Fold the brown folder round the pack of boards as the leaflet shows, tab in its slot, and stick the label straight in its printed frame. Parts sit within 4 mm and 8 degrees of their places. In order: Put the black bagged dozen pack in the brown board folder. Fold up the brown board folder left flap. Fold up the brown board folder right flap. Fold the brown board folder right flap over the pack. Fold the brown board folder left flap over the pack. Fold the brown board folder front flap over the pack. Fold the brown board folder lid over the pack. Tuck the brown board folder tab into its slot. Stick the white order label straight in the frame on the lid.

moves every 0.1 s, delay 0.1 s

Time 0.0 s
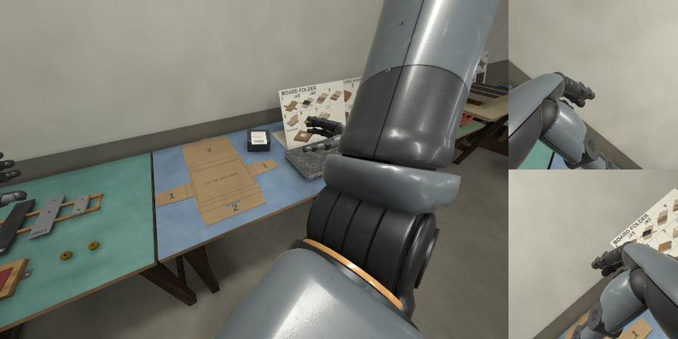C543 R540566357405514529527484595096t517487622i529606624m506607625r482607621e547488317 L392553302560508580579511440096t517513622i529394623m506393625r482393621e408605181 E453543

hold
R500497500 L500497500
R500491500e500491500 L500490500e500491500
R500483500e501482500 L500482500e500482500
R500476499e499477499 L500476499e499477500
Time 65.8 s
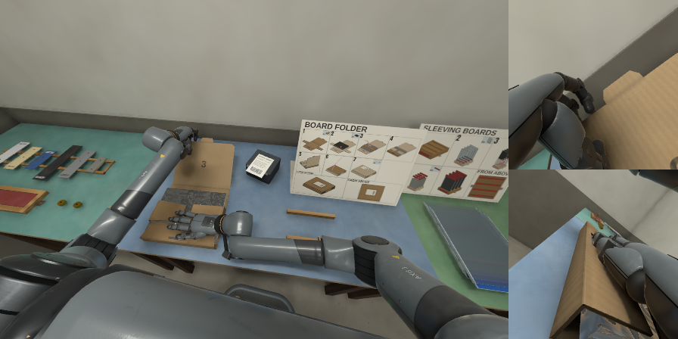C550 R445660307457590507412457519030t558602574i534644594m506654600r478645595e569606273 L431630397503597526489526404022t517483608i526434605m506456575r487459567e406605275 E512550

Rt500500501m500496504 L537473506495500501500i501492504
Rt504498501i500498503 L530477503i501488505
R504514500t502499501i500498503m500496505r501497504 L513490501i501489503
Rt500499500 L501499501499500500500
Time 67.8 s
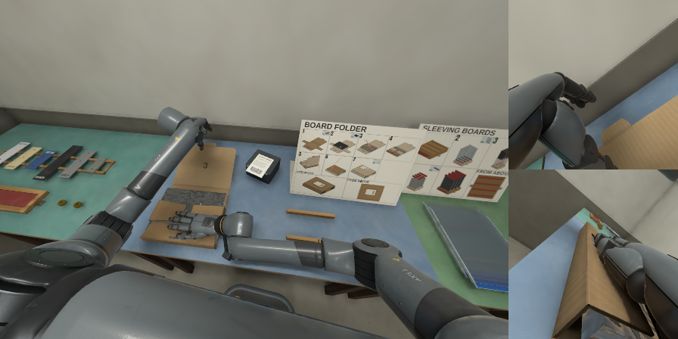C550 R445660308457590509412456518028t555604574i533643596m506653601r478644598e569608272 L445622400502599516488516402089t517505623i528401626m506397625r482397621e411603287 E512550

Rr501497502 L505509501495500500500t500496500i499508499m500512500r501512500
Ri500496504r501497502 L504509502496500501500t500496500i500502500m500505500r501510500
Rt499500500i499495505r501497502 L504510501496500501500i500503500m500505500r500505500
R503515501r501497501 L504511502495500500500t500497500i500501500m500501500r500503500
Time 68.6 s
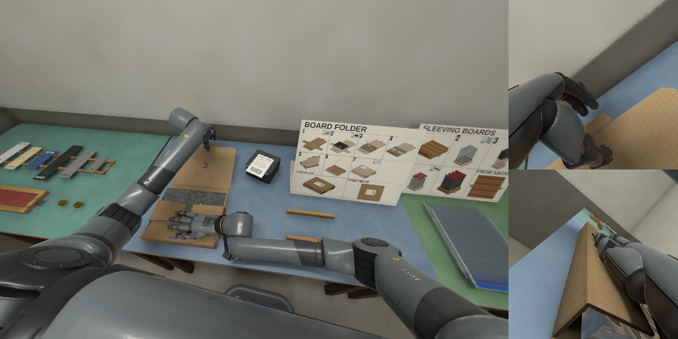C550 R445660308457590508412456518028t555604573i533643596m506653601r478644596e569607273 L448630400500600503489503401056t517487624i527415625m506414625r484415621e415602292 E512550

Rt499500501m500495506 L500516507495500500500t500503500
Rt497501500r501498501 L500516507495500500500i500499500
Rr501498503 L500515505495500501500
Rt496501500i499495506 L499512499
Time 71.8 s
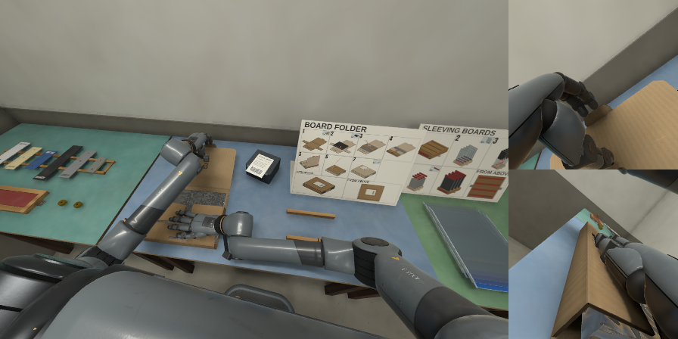C550 R445660308457590508412456518027t554604574i533643596m506653600r478644595e569607273 L446631389504594535489535407060t517491624i527415624m506415624r484415621e409611268 E512550

Ri499495506
Ri499494507m500493507r501500500
Rm500493508r501499502
L492502506496500500500t500499500i500501500r500502500
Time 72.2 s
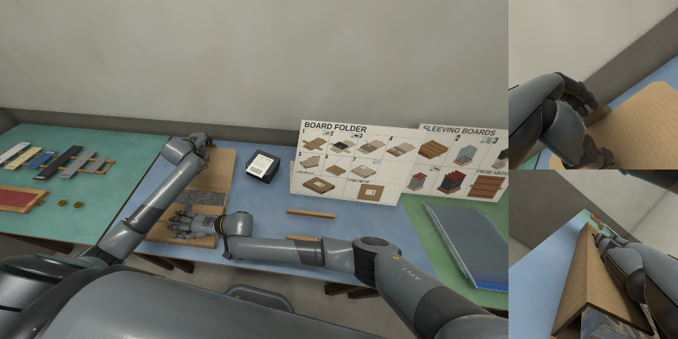C550 R445660308457590508412456518027t554604574i533643596m506653601r478644596e569607273 L447631390504594535489535407060t517491624i527415624m506415624r484415621e409611268 E512550

L479503516489500501500t500494500i500504500m500502500
Rt499500500m500494507r501497503 L470504524484500502500t500496500m500504500r500504500
R504515501 L468505527483500502500t500495500i500504500m500502500
L472508524483500502500t500499500i500502500m500501500r500501500
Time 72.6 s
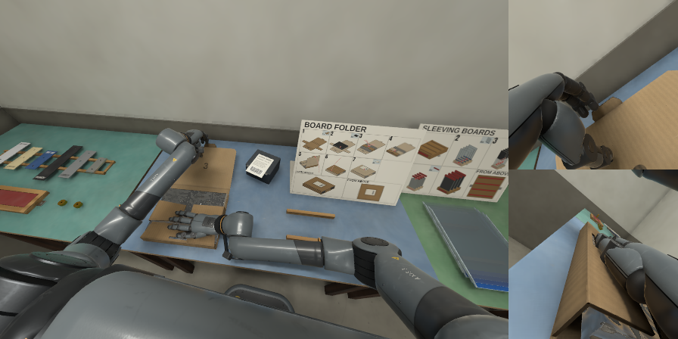C550 R445660308457590508412456518027t554604574i533643596m506653601r478644596e569607273 L439632395502598521489521403053t517488624i527418624m506417624r484417621e406605278 E512550

Rr501497504 L479513520485500502500r500504500
Rr501498503 L485516515487500502500t500494499i500504500m500503500r501506500
Rr501497504 L490518510489500502500t500499500i500501500m500502500r500501500
L494515503491500501500t500496500i500505500m500506500r500504500
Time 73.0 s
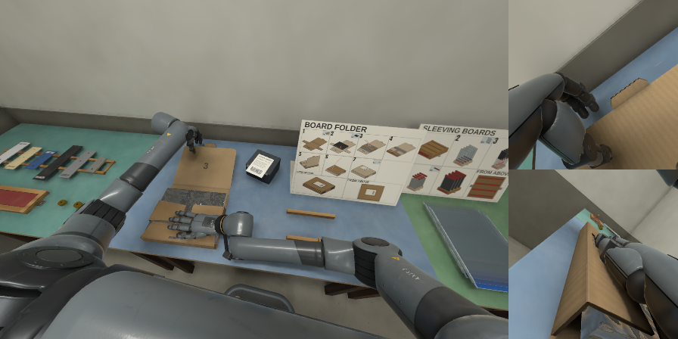C550 R445660308457590508412456518027t553604574i533643596m506653601r478644597e569607273 L429637403500600498489498401049t517485624i526421624m506419624r485422621e408596292 E512550

Rm500493507 L495509495494500501500t500496500i500505500r500505500
L495499490497498500500t500491500i499509500m500509500
Ri499493507 L495490487499495497500t500496500i500504500m500505500r500506500
Rr501497503 L494480486501492493500t500494500i499507500m500508500r501506500
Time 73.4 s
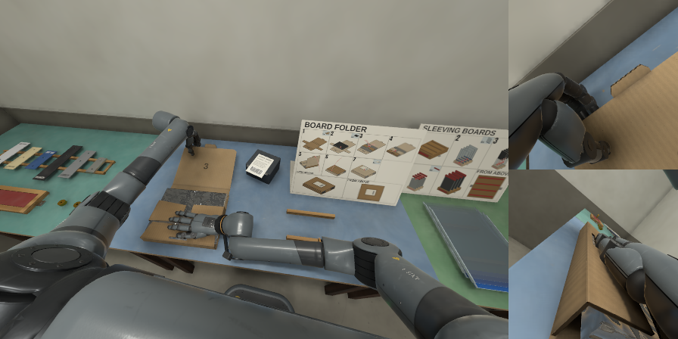C550 R445660308457590508412456518027t553604574i533643596m506653601r478644597e569607273 L427640401499599488490488401036t517479624i526428624m506426625r485427621e409595295 E512550

Rr501497503 L493474485503490491500t500497500i500499500m500505500r501506500
Rr501497503 L492471485503489490500t500492500m500509500r501506500
L492472485502489488500t500502500m500505500r500500499
L492475484500491486500m500505500
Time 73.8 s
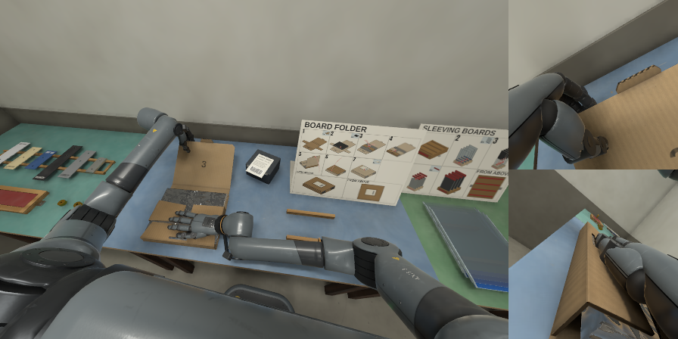C550 R445660308457590508412456518027t553604574i533643596m506653601r478644597e569607273 L425629394513599493503492400025t517473624i526429625m506434625r486433622e403596286 E512550

L491478483498493485500m500505500r500498500
L490481484497495484500t500497500i500501500m500501500
L490485484496497483500t500488498i500505499m500502498r500501500
L490487483495499483500t501481495i499509498m500504497r500503499
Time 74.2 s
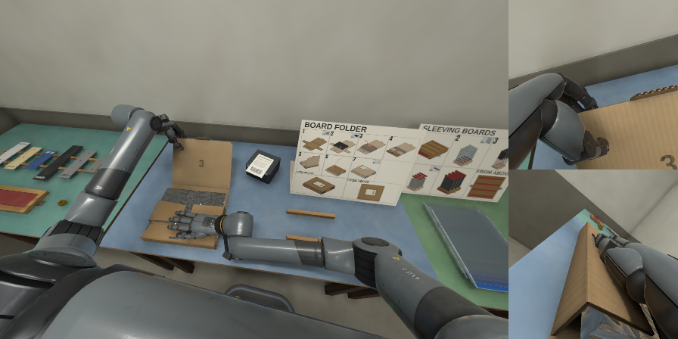C550 R445660308457590508412456518027t553604574i533643596m506653601r478644597e569607273 L422618386535593494512489401026t517476624i526428625m506439625r486432621e399598279 E512550

L490489484495500483500t502478493i499511497m500507497r500504499
L490492485496501483500t502486495m500506498
L491493485496502483500t501491497i500506499m500507498
L492495487497502486500i500505499m500507498r500501500
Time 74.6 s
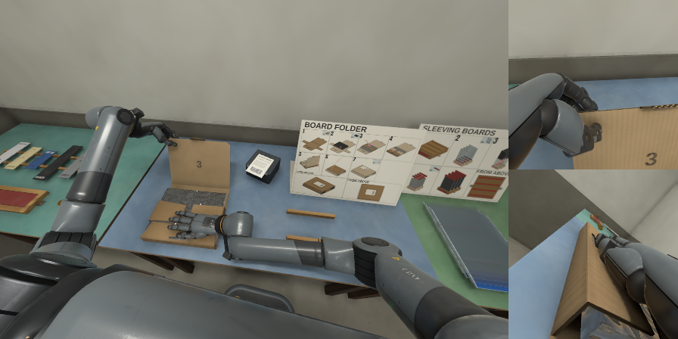C550 R445660308457590508412456518027t553604574i533643596m506653601r478644597e569607273 L420613379558580489509480402000t519455618i525438622m506440624r486436620e398599275 E512550

L494498494498501493500i500506499m500508498r500501500
L496501499499501498500t500492497m500508497r500501500
Lt500491497i500506499m500509497r500501500
Ri499493508 Lt500490496r500501500
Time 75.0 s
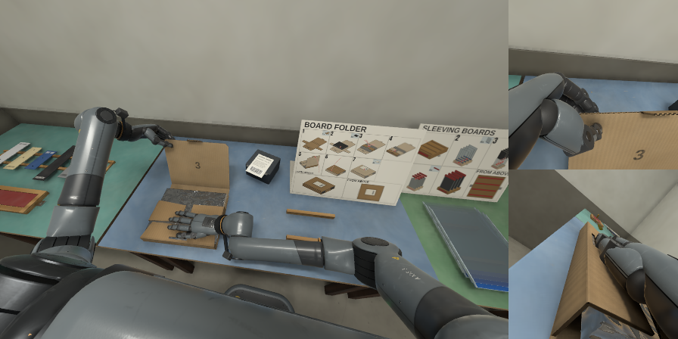C550 R445660308457590508412456518027t553604574i533643596m506653601r478644597e569607273 L418610375568572486503477403000t519456619i525440623m506442624r486437620e398600273 E512550

R504516501 L497500494503500499500t501489496i500506498m500509497r500501500
R504518501 L494494478510502497500i499507498m500510497r500501500
R504519501i499494507 L492490465515504495500m500510496r500501500
Rr501497504 L491490461516505494500t501488495m500511496r500501500
